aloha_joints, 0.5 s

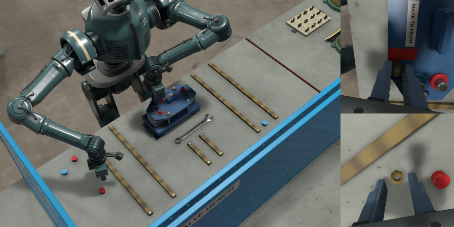R joints 70 77 -95 111 -104 68 -30, 368 -375 847, 0 0 -100, 92 -40 0, 31. L joints 102 10 -108 124 91 -70 -169, 263 -7 952, 0 0 -100, 98 -20 0, 17. Torso joints 428. Base. Camera 1197 -698 2364, -47 39 -80, 64 77 0
[1.781, 0.167, -1.886, 2.166, 1.591, -1.222, -2.947, 0.15, 1.220, 1.336, -1.667, 1.932, -1.816, 1.194, -0.518, 0.29, 0.428, 0.000, 0.000, 0.000]

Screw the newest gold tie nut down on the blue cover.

[1.788, 0.167, -1.881, 2.167, 1.601, -1.223, -2.838, 0.29, 1.220, 1.336, -1.667, 1.931, -1.817, 1.194, -0.517, 0.29, 0.428, 0.000, 0.000, 0.000]
